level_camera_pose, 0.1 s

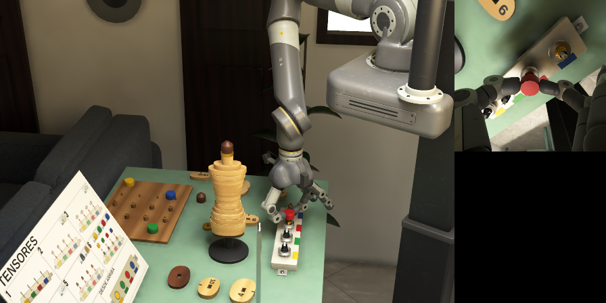R 151 924 1440, 0 100 0, 83 0 56, 24, tips 0 -25 157, 30 113 167, 0 22 159, -30 116 164. Base. Camera 981, -1 45 89, 100 1 0
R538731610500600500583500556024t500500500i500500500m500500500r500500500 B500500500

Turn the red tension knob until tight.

R538731610500600499599500513009t500510496i500498502m500487494r500492505
